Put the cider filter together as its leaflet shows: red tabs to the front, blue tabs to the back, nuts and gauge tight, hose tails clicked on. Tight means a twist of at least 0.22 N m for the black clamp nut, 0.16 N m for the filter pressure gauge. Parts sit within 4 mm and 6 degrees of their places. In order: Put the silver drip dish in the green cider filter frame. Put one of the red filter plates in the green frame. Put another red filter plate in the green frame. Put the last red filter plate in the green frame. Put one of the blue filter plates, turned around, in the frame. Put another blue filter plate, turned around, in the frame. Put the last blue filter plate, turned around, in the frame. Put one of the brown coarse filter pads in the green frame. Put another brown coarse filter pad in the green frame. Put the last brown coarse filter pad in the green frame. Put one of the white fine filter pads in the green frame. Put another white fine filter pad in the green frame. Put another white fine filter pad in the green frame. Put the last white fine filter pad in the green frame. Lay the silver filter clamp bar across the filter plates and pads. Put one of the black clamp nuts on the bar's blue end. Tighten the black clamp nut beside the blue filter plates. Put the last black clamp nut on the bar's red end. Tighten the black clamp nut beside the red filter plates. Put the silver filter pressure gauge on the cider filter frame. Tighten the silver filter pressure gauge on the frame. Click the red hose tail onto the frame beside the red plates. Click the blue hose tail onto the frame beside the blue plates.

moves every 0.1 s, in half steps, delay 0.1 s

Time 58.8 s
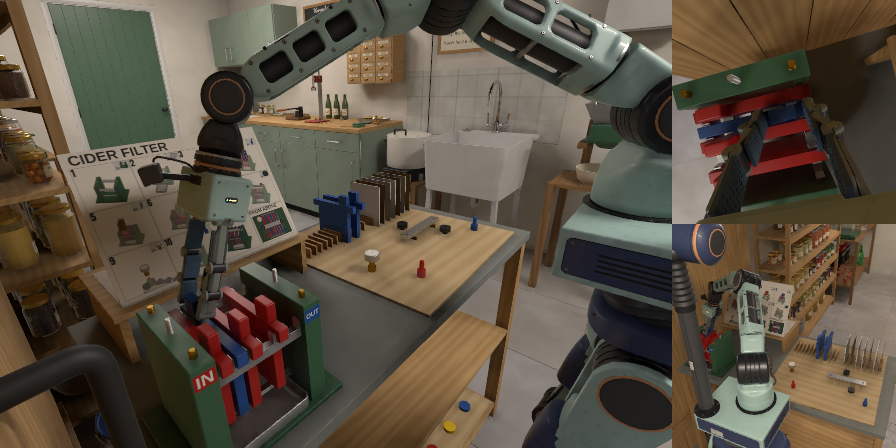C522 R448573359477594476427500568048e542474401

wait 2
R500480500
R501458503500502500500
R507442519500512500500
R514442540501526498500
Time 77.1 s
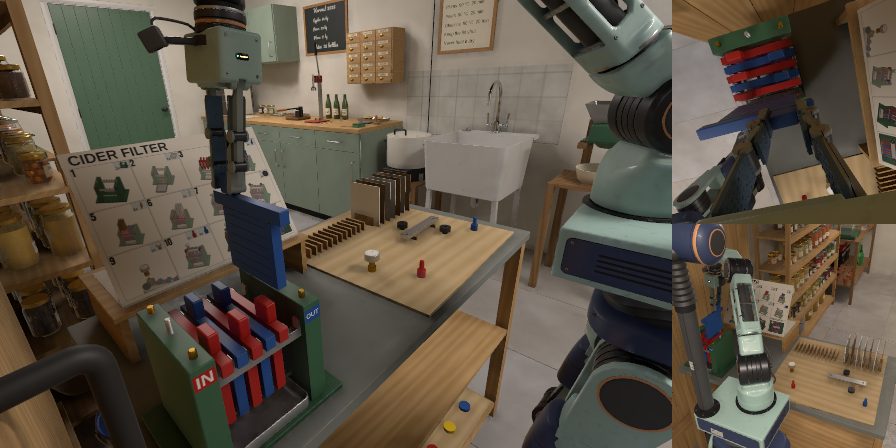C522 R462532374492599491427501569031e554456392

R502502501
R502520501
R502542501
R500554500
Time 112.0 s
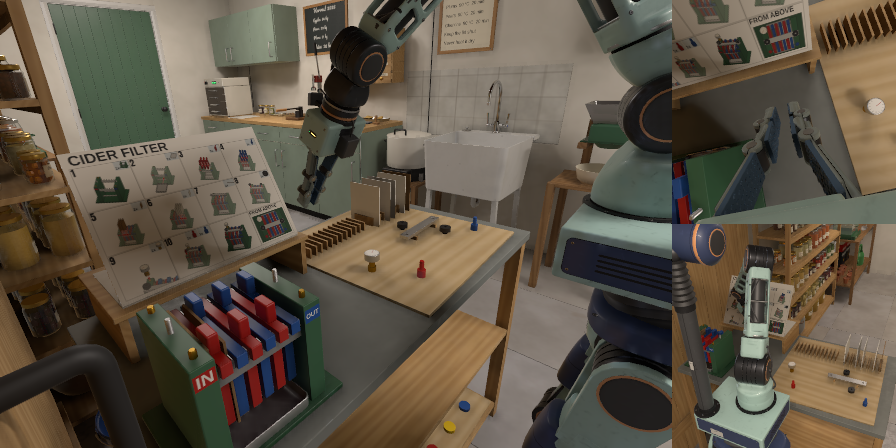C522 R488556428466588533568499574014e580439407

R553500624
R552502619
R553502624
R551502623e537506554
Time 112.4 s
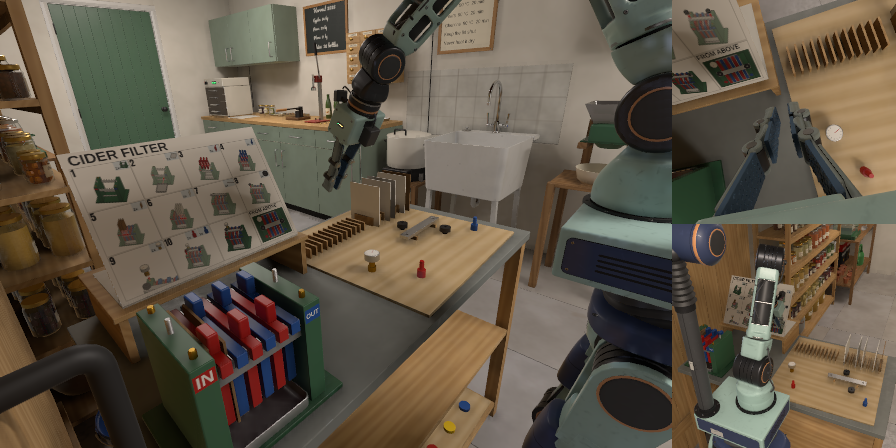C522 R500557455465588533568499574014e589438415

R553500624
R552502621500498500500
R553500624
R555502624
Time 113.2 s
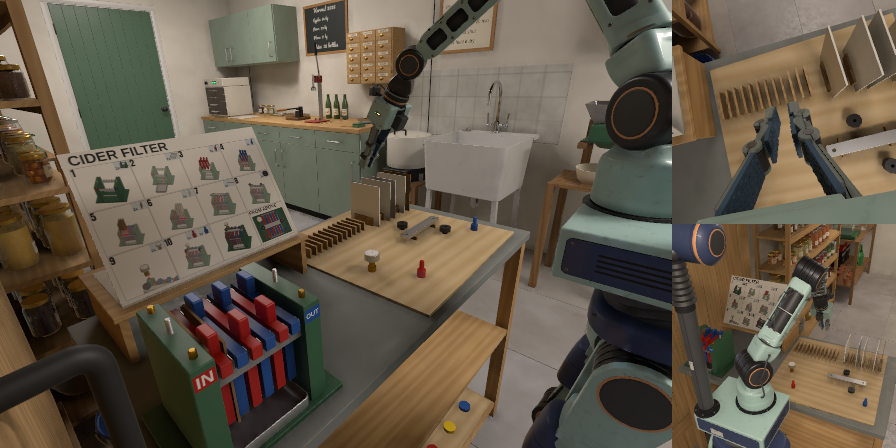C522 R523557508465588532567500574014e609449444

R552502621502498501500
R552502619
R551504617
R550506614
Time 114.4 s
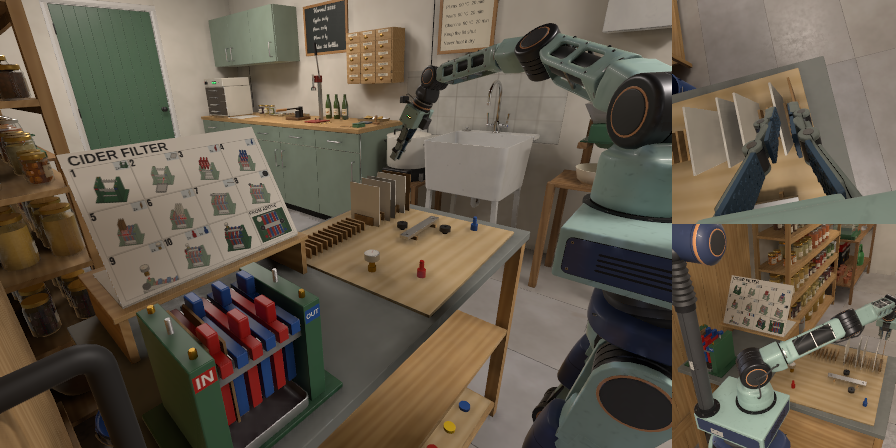C522 R551571573464589530565501576014e615497474

R501556511
R499548502
R498540499
R500524500
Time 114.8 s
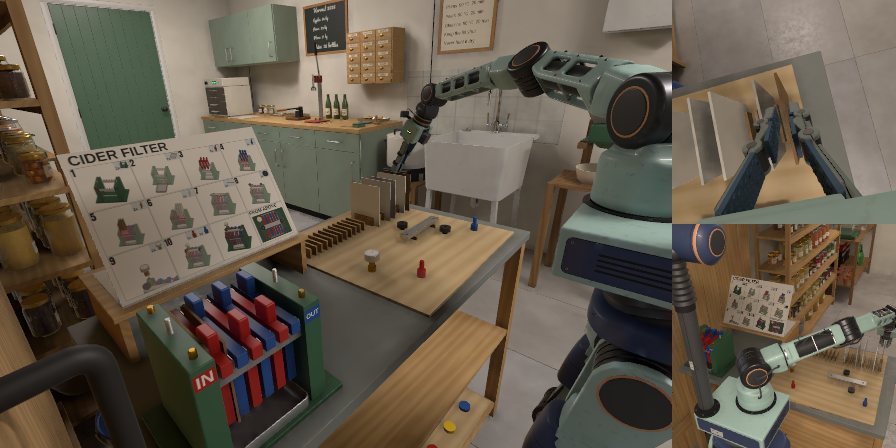C522 R552582574464588530566500575014e614504475

hold
hold
R500500500
R500502500500498500486
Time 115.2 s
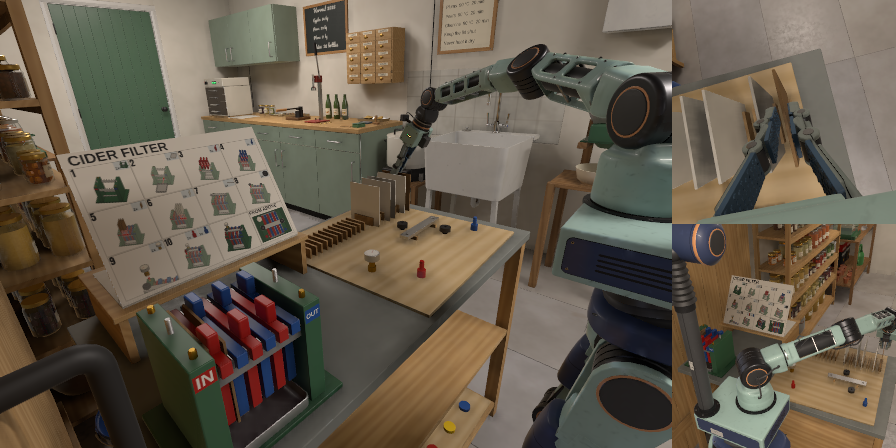C522 R552583574464588531566500575014e614504475

hold
R500500500500500500500
hold
hold
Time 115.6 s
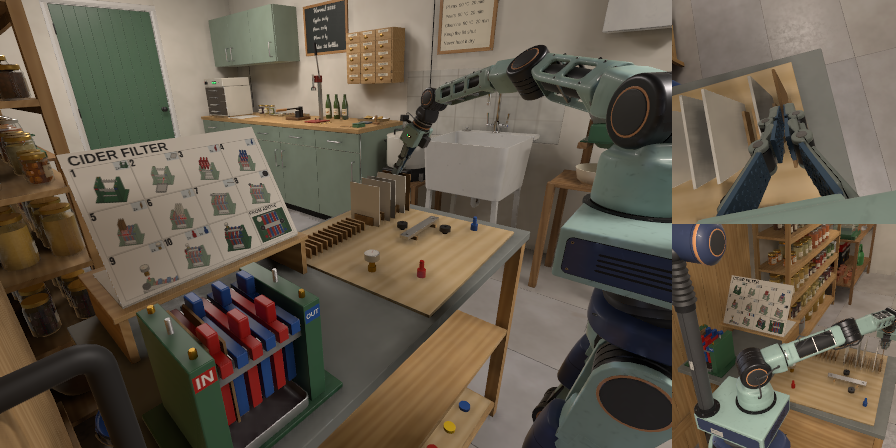C522 R552583574464588531565500576003e614504475

hold
hold
hold
R500478500
R500454500
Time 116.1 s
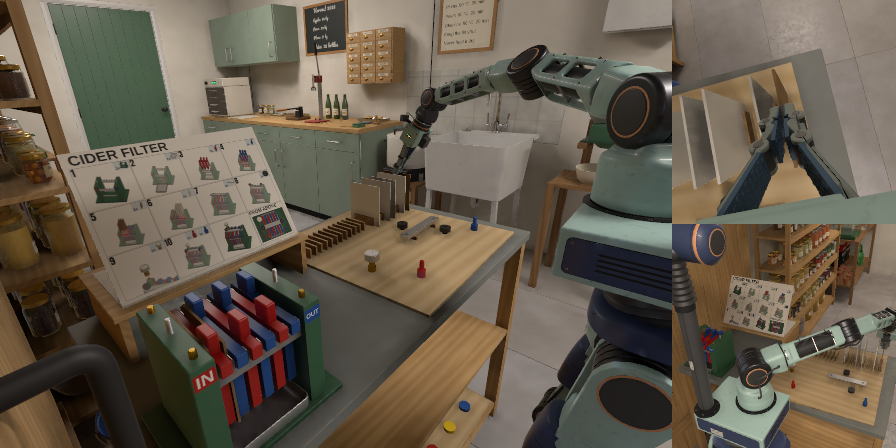C522 R551583574464588531565500576003e614503475

R504430501
R506416502
R510394503
R511378497501502503500e511448487
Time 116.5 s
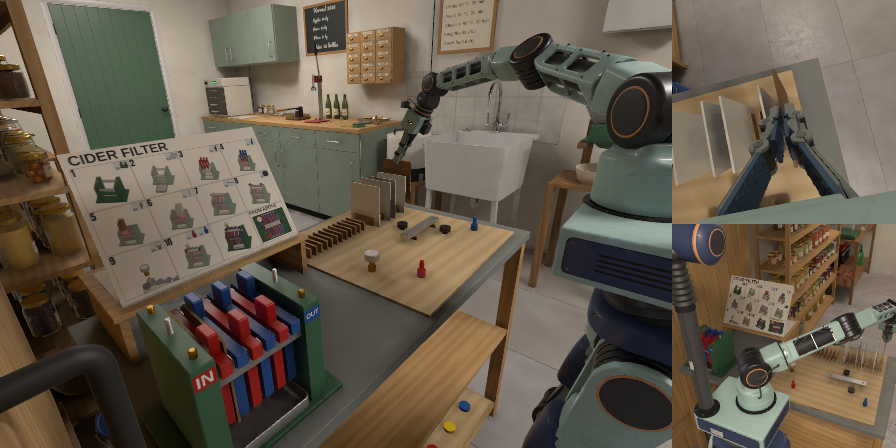C522 R552567575464588531565500576003e614495473

R507370483e519434481
R499376464502502501500e525422474
R482390438e530404457
R472412416499502502500e533400448
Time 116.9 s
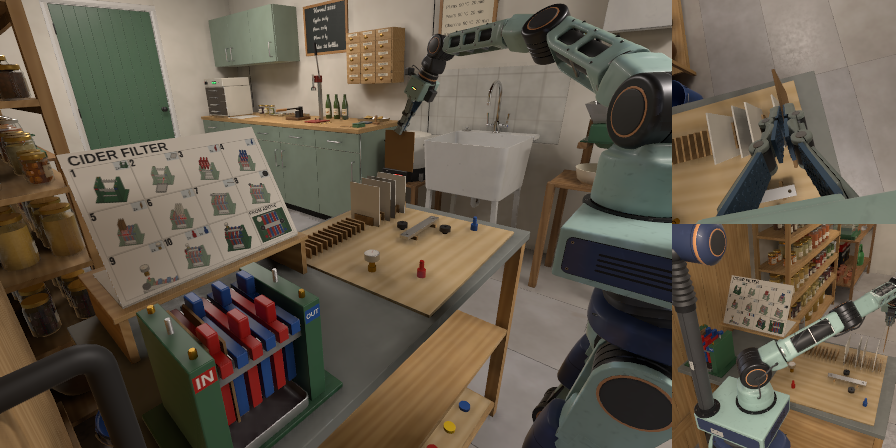C522 R553540570464587533567499575003e619477467

R463434398501502503500e535398438
R454458387e525410435
R448480381499500502500
R446490380
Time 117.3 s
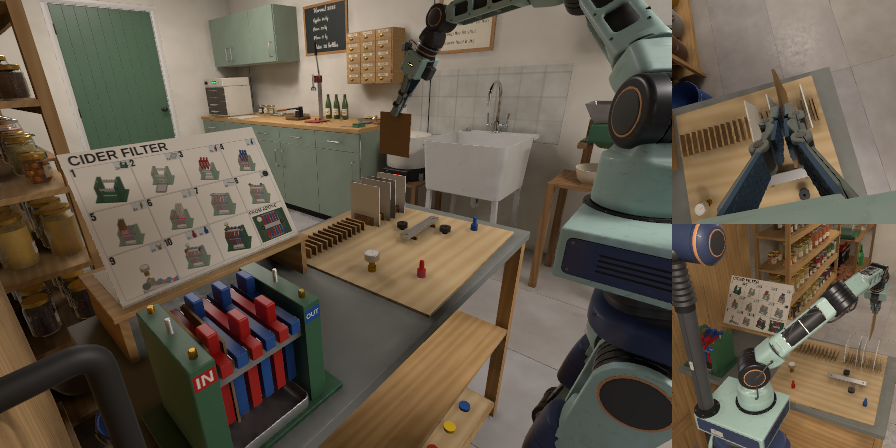C522 R544527547463586535568499574003e625456452

R448494381497500501500
R448494381
R445496377499500502500e481448433
R446496378e479454433
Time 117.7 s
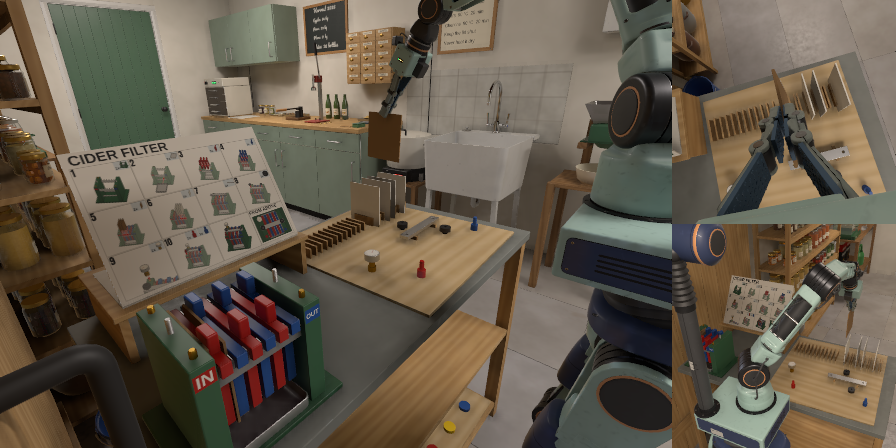C522 R533526521463586536568499573003e622443437

R446496378e474458431
R446494380500500500500e472464430
R446494380500502500500e470468430
R448494381e471474432
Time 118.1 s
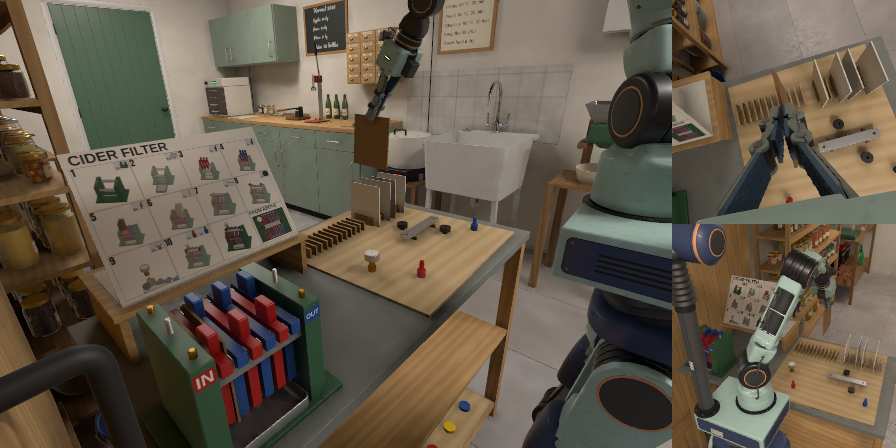C522 R521525494462585537569499572003e615434421

R448496381499500502500e474480437
R446496380499500502500e476484444
R446494378e478488451
R448496381500500500500e481494462
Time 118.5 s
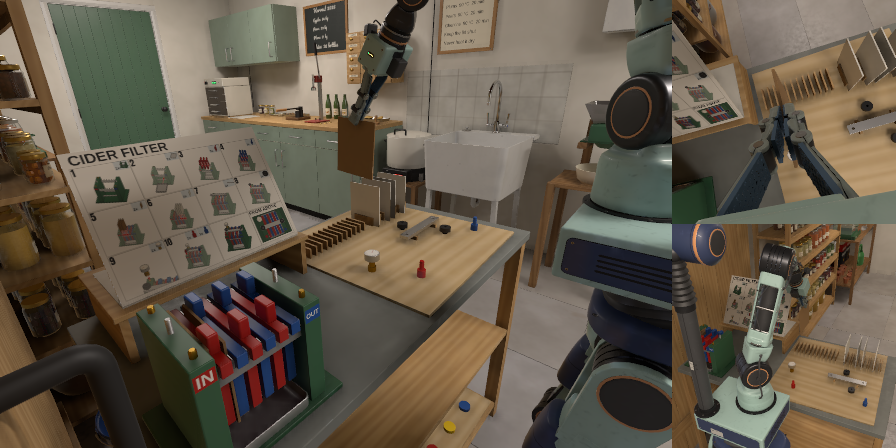C522 R509524468462584538570499572003e610430407

R449498383499502502500e479498474
R450496387
R452498388
R454500393500500500500
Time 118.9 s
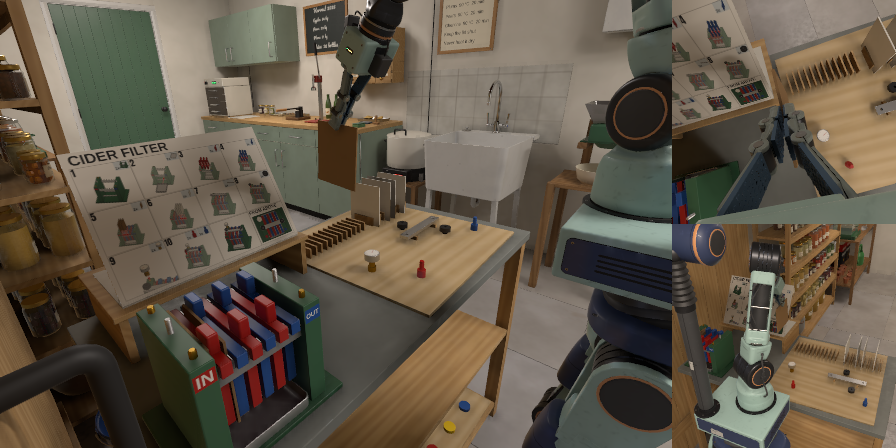C522 R499523442462584539571499571003e604430403

R454500393
R454502393499500502500
R457502398
R459502403499500502500e447518508
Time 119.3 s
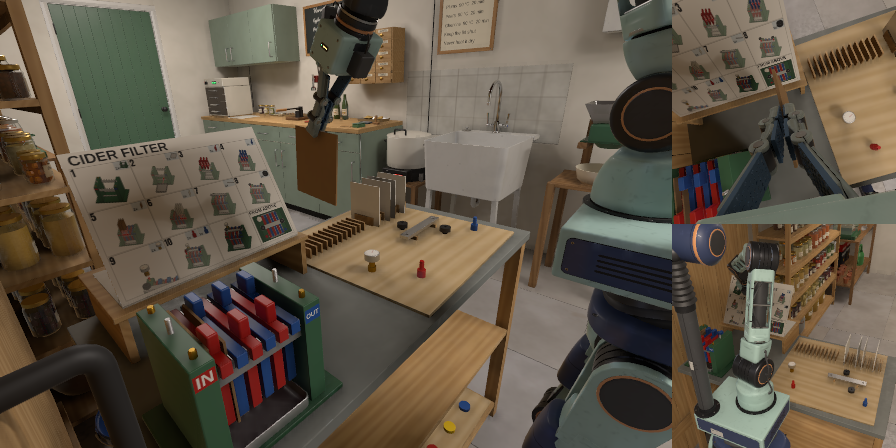C522 R489523419462584540571499570003e595433404

R461502404499500502500e442520505
R461504406e439522495
R463504406501500503500e437524488
R464504409
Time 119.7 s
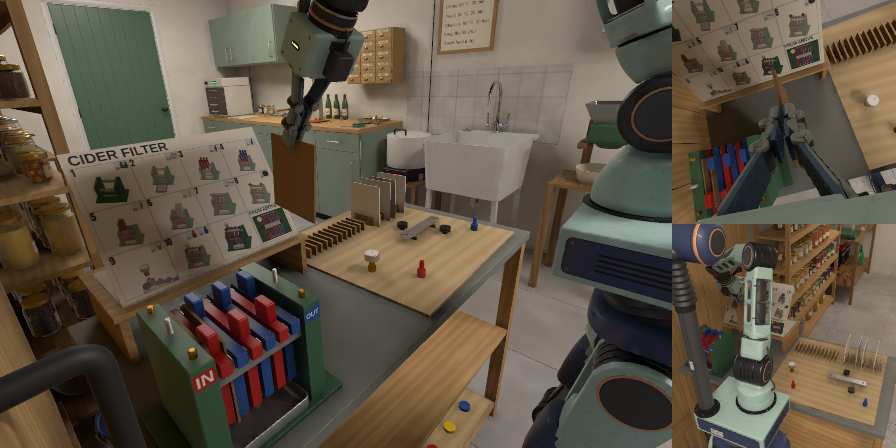C522 R480523398462583540571499570003e581438403

R465502413
R463502411499500502500
R463504411
R464504409501502503500
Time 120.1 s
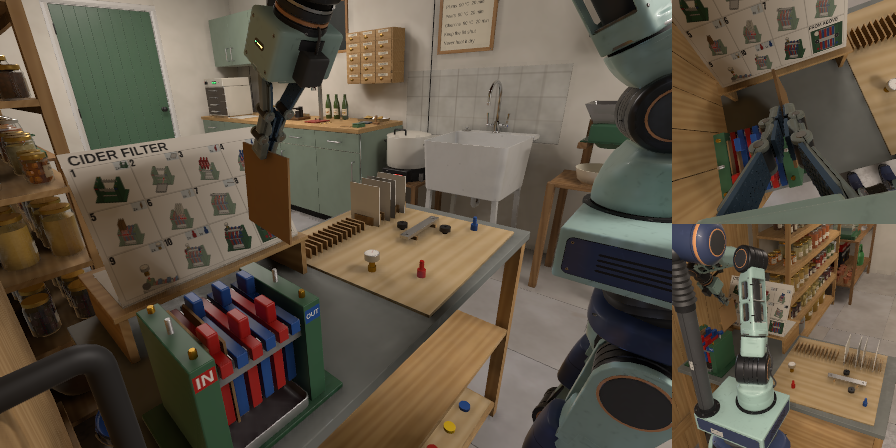C522 R472524379461583541572499569003e568444397

R463504411e437544453
R463506411
R465510413
R469514419501500503500
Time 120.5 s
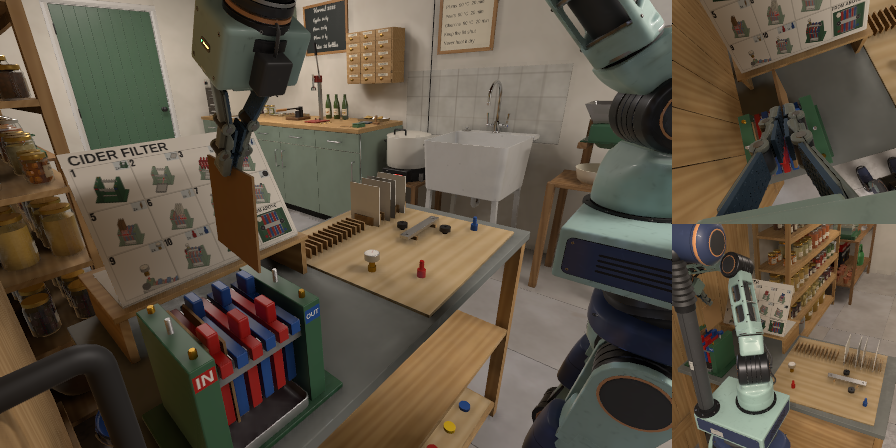C522 R464525360462582542573499569003e555454385

R478528443
R488536473
R496524492
hold
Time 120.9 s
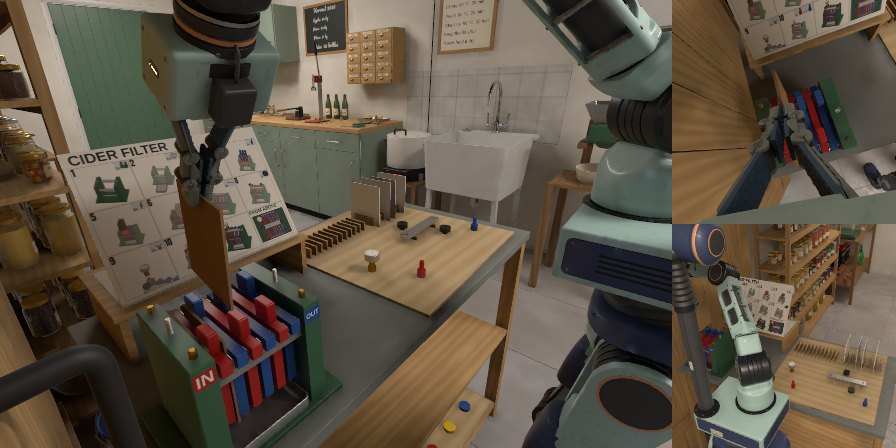C522 R460531349461582543573499568003e551460378

R500500500
R500500500
hold
R498500499501502498500
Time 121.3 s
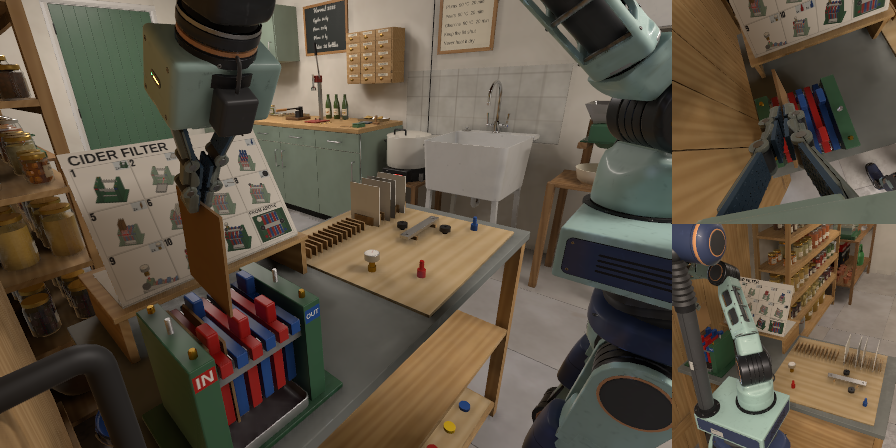C522 R460531349461582542573499569003e551460379

R497502501
R498510499
R500516500
R500522500
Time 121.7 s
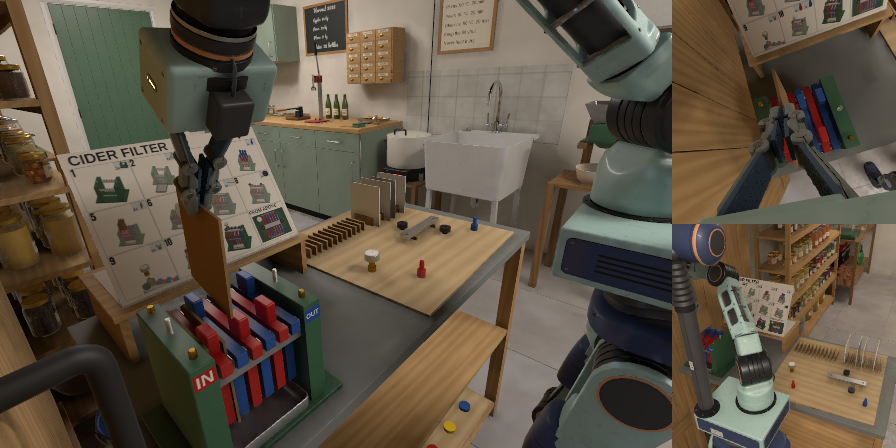C522 R460533349462582543573499568003e550461378

R500526500500498500500e492510506
R501526503500494500500
R503524505500490500500
R503520503500492500500
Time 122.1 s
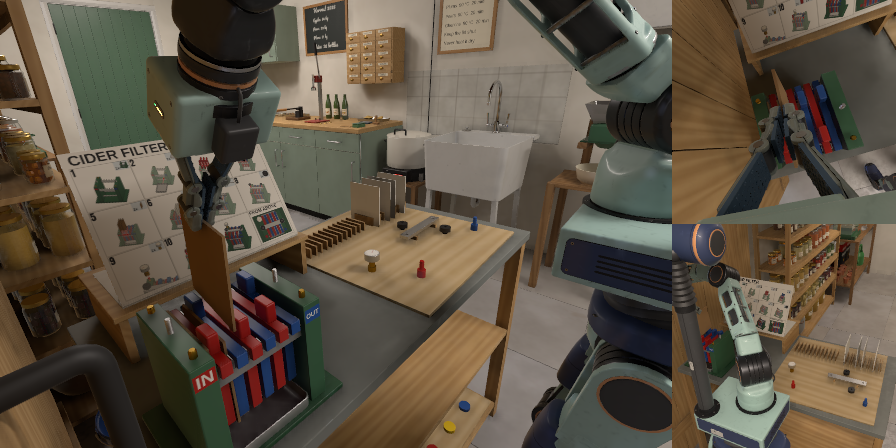C522 R460538349460582542571498570003e549462380

R503518499500494500500
R501520498
R501520498
R501520496
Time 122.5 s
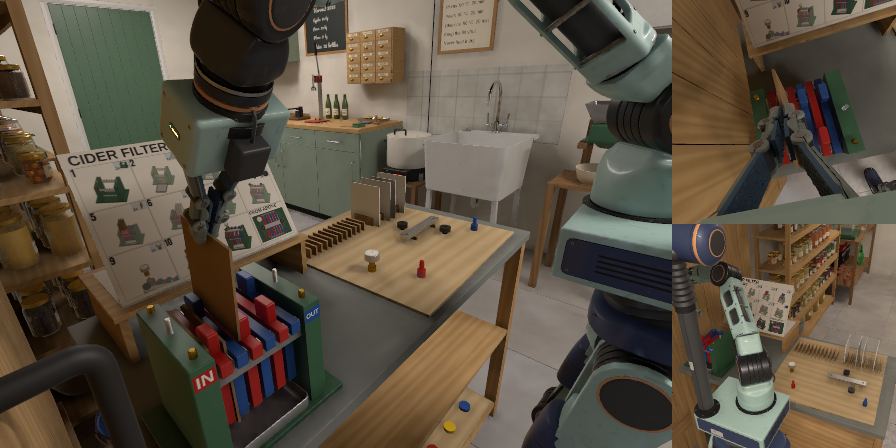C522 R460543349459582541569499573003e549462381

R504518495500502500500
R501520496498502499500
R498520499497500497500
R492522506494500494500
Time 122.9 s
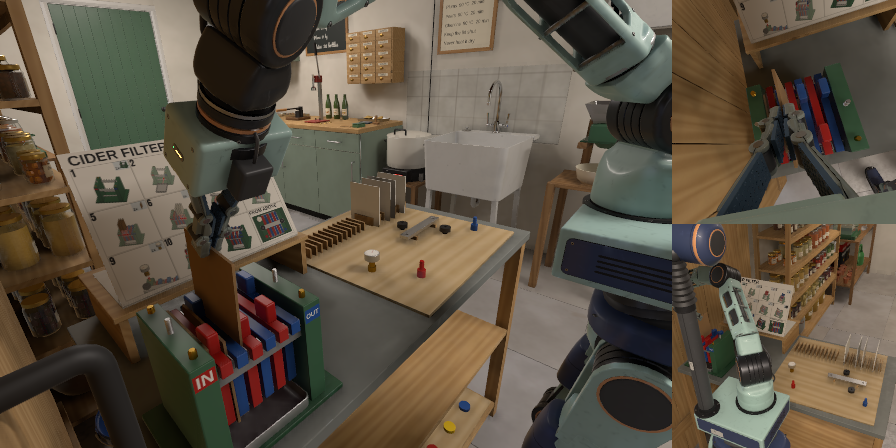C522 R460547349460582541569499572003e548464380

R489522509490500491500
R493514508
hold
hold
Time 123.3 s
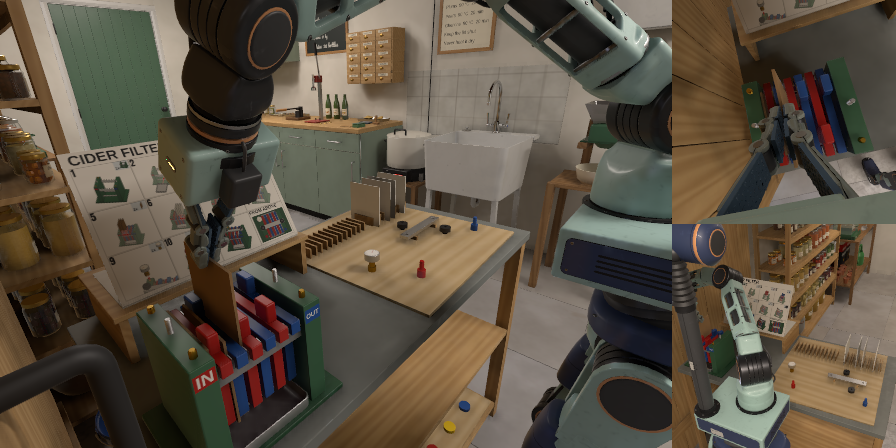C522 R459551350464586537569499572003e546466382

R500500500
hold
hold
R494516505497500497500
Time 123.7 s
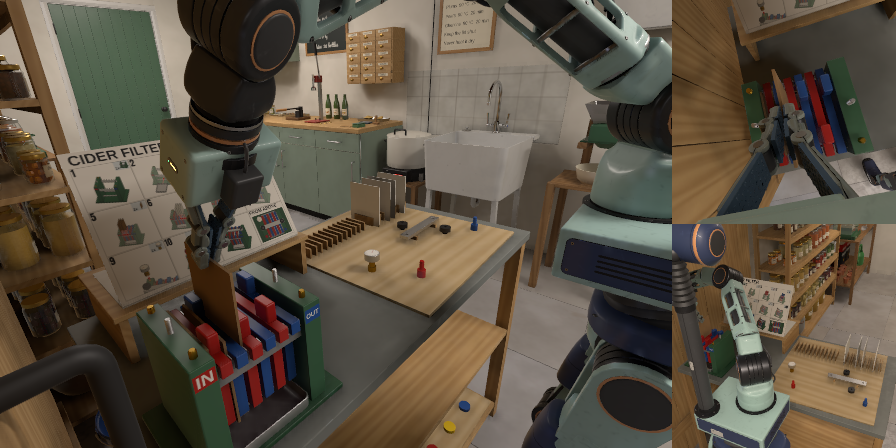C522 R459551350463585537569499572003e546466382

R491536508494500494500
R491562508495500494500e478532510
R494574505e477536505
R497572501498500499500
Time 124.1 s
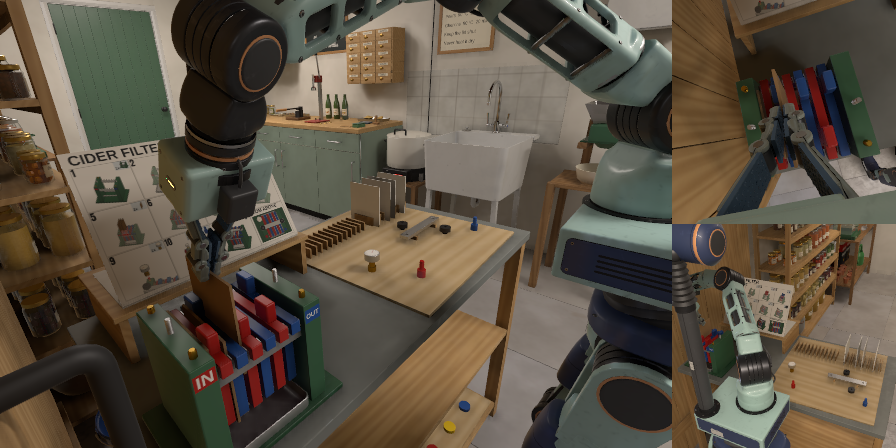C522 R457560352467588534569498572003e542472384

R499562502
R500546500
R500534500
R500518500
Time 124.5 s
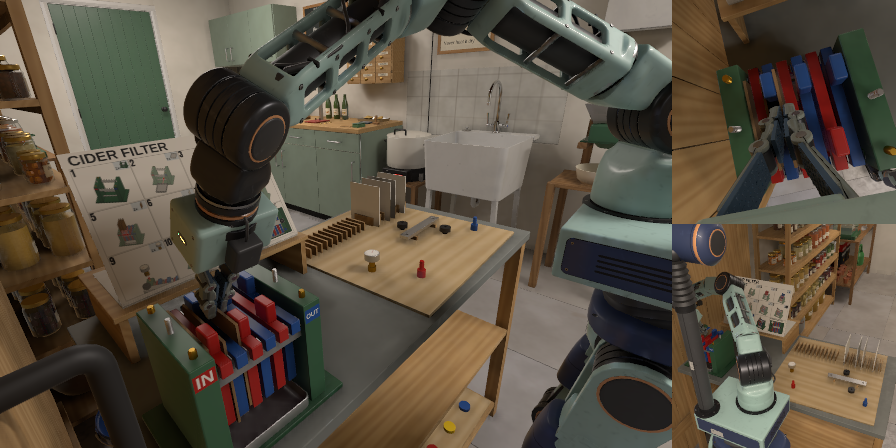C522 R457573352467588534569499572003e539477383

hold
hold
R500500500500500500510
R500500500500500500508
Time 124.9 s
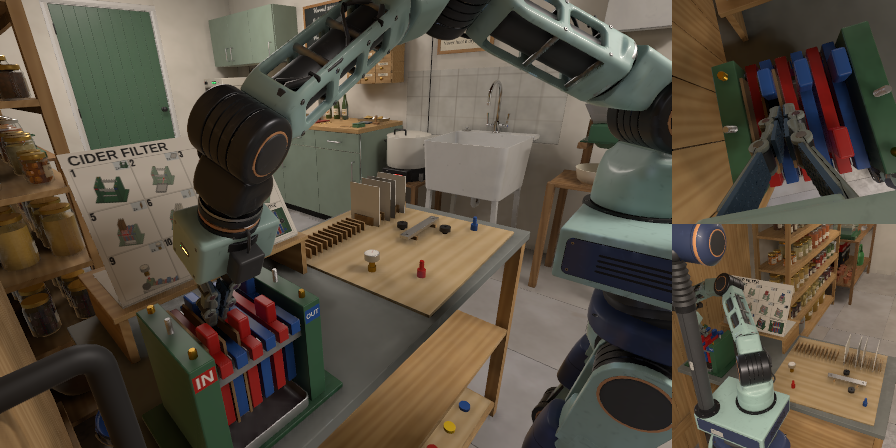C522 R457574352466588534569499572003e539477383

hold
hold
hold
hold
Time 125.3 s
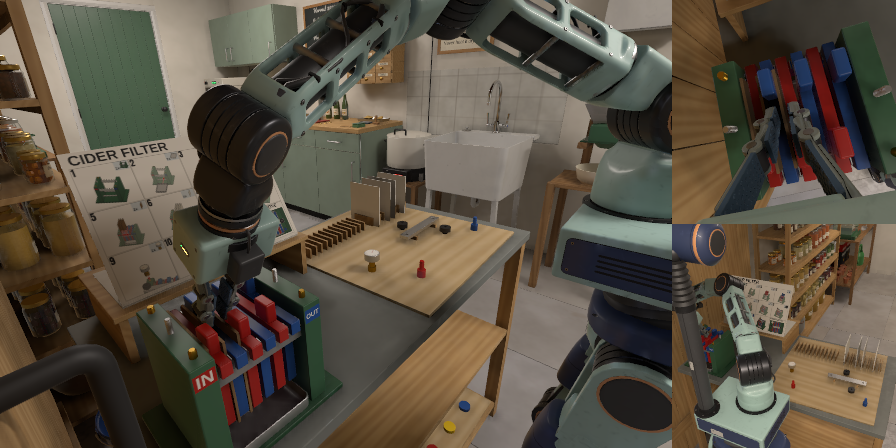C522 R457574352466588534569499572014e539477383

R500478500
R501454503
R505436516
R511434537e524460537
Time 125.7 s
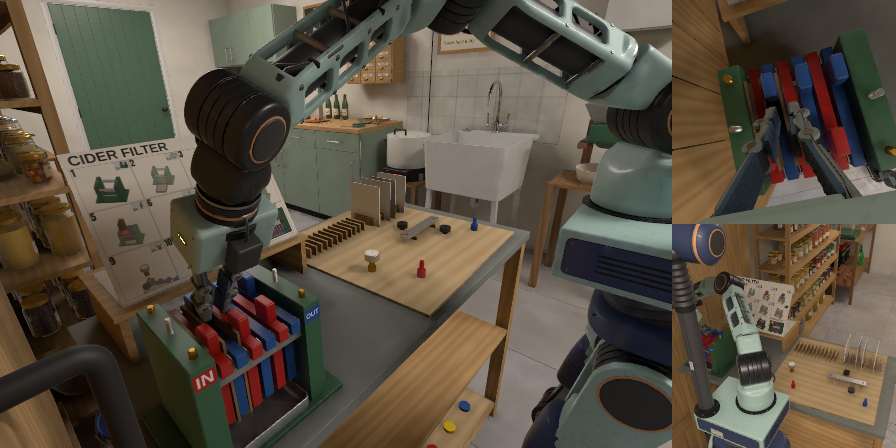C522 R457567352466588534569499572014e542472385

R524448577499500497500
R536464610497500495500
R543478627497500495500
R545488630497500497500e557452583
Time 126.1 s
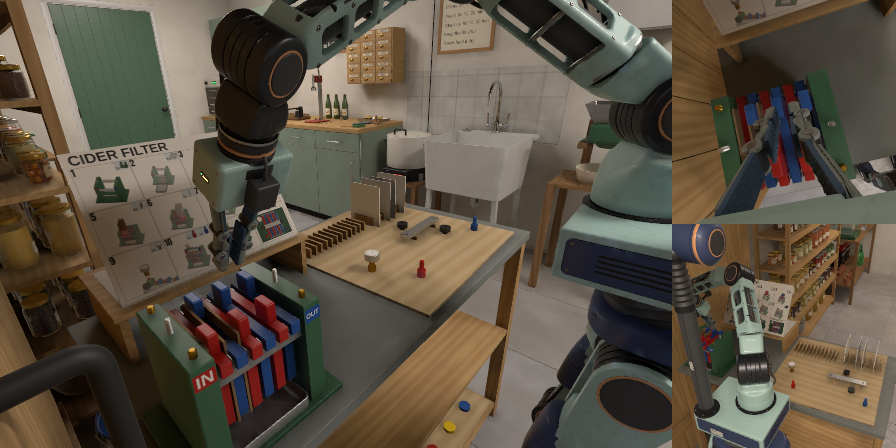C522 R463557371467589532569499572014e552460400

R543496629497500497500e559462580
R544498632497498495500e561468572
R543502627497498495500e560474563
R545502630e561478559
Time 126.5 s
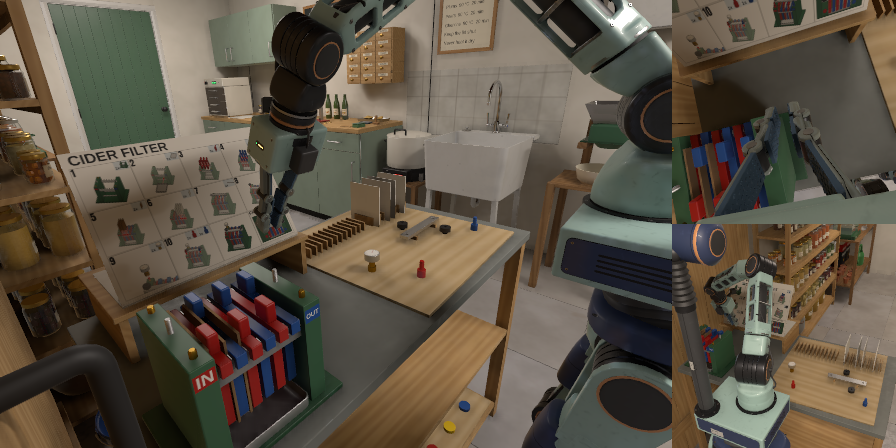C522 R473556399469590530568499573014e566452416

R543502629497500495500e558482556
R543502629e556488554
R543502629499500497500e557494552
R545502630497500497500
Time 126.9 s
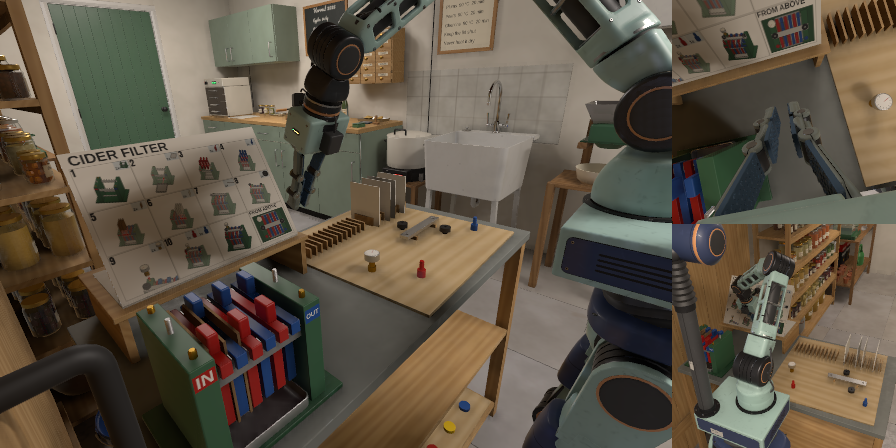C522 R483557427471592528567499574014e579449428

R545502630497500497500
R544502632499500496500
R543502629499498496500e548518553
R543502629499498497500e549524558
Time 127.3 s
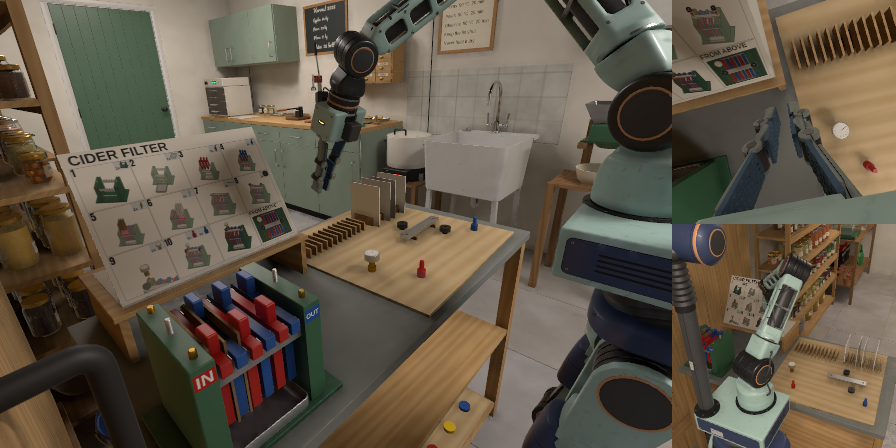C522 R493557455473593526567499574014e590451439

R545504630499500497500e546528554
R545502630497500497500
R543502627
R543504627499500497500
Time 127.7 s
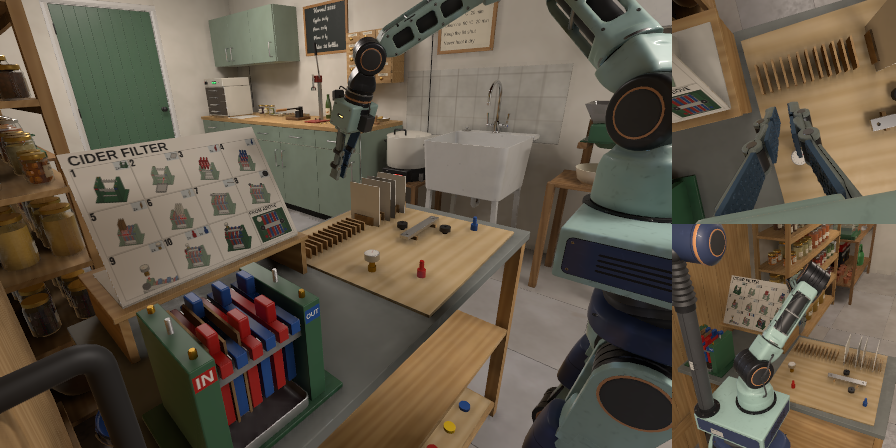C522 R502558484475594523566500575014e600458451

R544508625e527548546
R541510622499498497500e523554547
R539514615499498497500e512554542
R538520613499500497500e505556537
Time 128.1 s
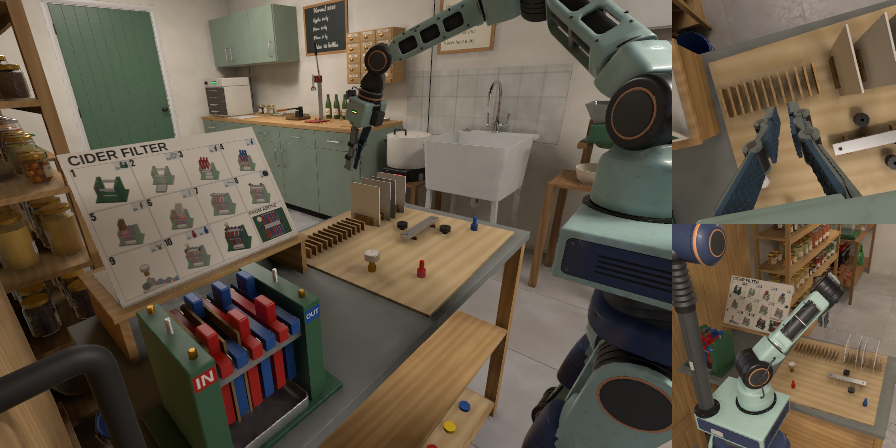C522 R512559511476595520565500576014e605470461

R536528604501500498500e499560535
R532536596501500498500
R526548576501500498500
R517560554501500498500
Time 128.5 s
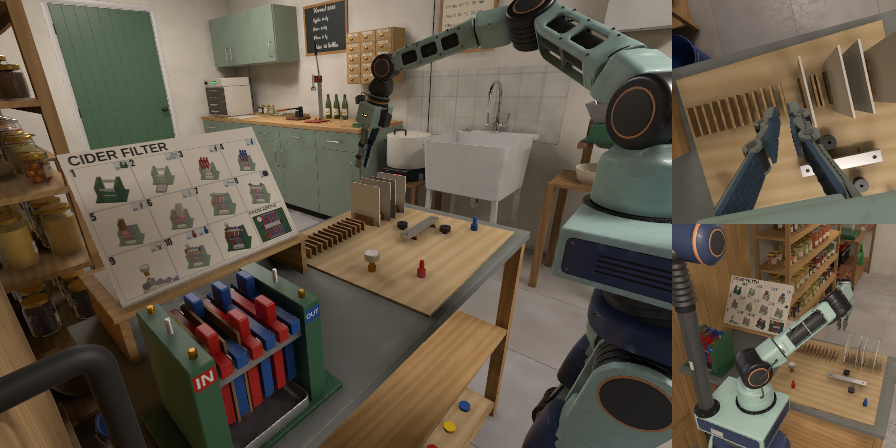C522 R519566532478596518565501576014e603483468

R508562528
R501558509
R500552500
R498542499
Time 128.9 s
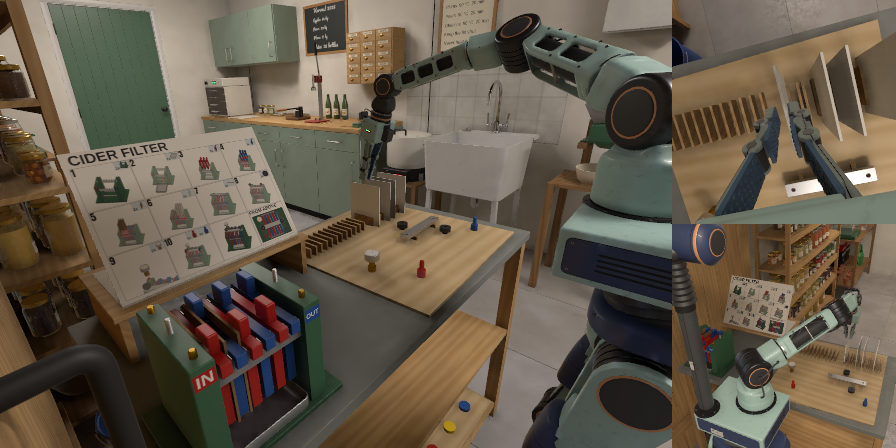C522 R521579538478596518565500576014e602491470

R498524499
hold
hold
R502500501
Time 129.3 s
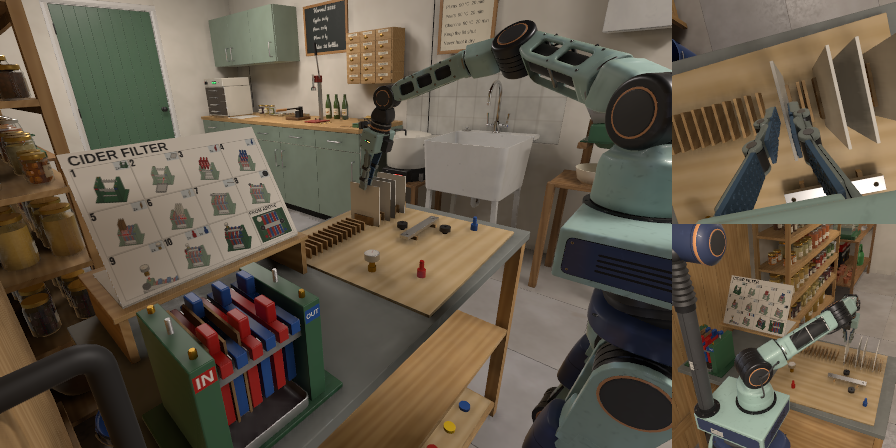C522 R521584537478596519565500576014e601492471

hold
hold
R500500500500500500486
hold
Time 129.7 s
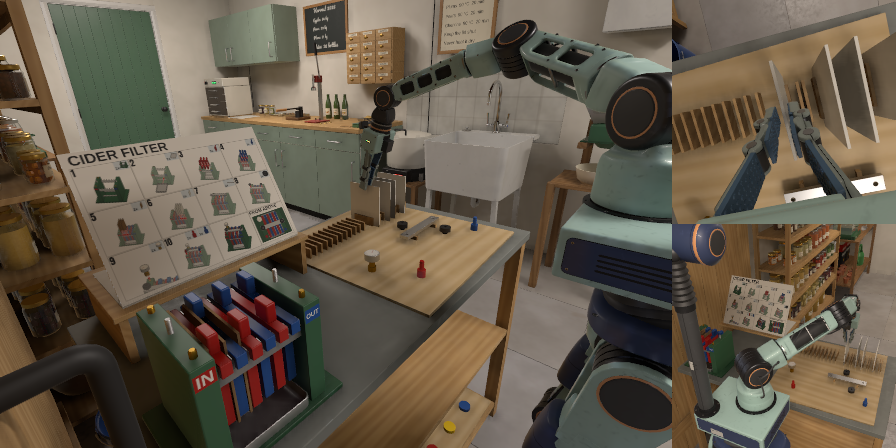C522 R521584538478596519565500576014e601492471

hold
hold
hold
hold
